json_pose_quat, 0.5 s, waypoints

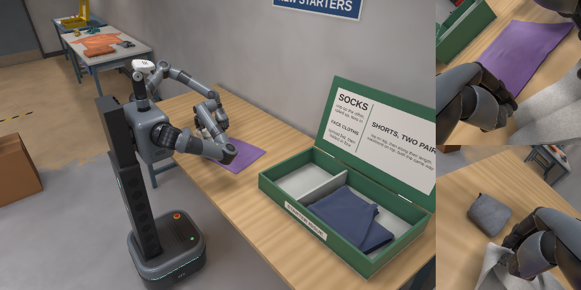R 400 105 96, -1 0 -100, -6 100 0, 0, tips 17 44 121, 25 58 125, 6 58 125, -13 51 121. L 530 72 60, 0 0 -100, 4 100 0, 0, tips 16 -53 118, 24 -55 124, 6 -53 123, -13 -51 121. Base. Camera -310 -1376 1076, 40 72 -56, 85 -52 -6
{"right": {"position": [0.400, 0.105, 0.096], "rotation": [0.004, 0.031, -1.000, 0.000], "gripper": 0.000, "thumb": [0.017, 0.044, 0.121], "index": [0.025, 0.058, 0.125], "middle": [0.006, 0.058, 0.125], "ring": [-0.013, 0.051, 0.121]}, "left": {"position": [0.530, 0.072, 0.060], "rotation": [0.002, 0.018, 1.000, 0.001], "gripper": 0.000, "thumb": [0.016, -0.053, 0.118], "index": [0.024, -0.055, 0.124], "middle": [0.006, -0.053, 0.123], "ring": [-0.013, -0.051, 0.121]}, "base": [0.000, 0.000, 0.000]}

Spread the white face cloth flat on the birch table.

{"right": {"thumb": [0.023, 0.076, 0.102], "index": [0.023, 0.034, 0.113], "middle": [0.006, 0.045, 0.118], "ring": [-0.013, 0.052, 0.121]}, "left": {"position": [0.526, 0.066, 0.048], "rotation": [0.002, 0.007, 1.000, 0.001], "gripper": 0.012, "thumb": [0.015, -0.031, 0.122], "index": [0.025, -0.062, 0.126], "middle": [0.006, -0.061, 0.125], "ring": [-0.014, -0.060, 0.121]}}
